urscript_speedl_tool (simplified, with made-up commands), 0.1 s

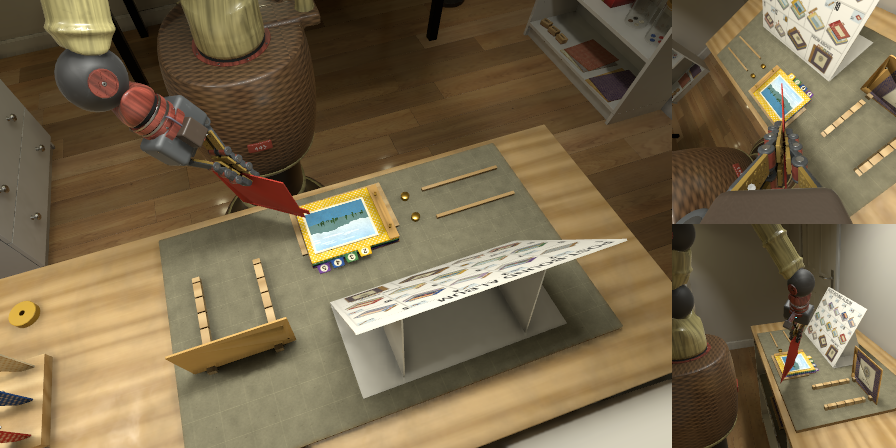R -188 593 465, 49 87 10, -30 27 -92, 1. Base. Camera 831, -3 85 52, 100 4 0

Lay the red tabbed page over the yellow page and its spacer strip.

speedl(in_tool([0.018, -0.004, 0.049, 0.17, 0.26, 0.65]), a=5)
rq_move(255)
set_base([0.000, 0.000, 0.00])
